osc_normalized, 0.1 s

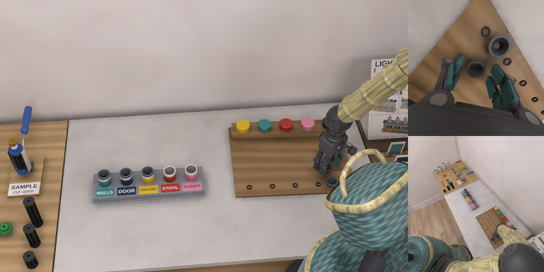R 513 -418 43, 0 1 -100, 2 100 1, 58. Base. Camera -207 633 1551, 54 -39 -75, -59 -81 0

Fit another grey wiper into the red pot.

[0.000, 0.002, -0.001, 0.000, 0.000, 0.000, 0.35, 0.000, 0.000, 0.000]
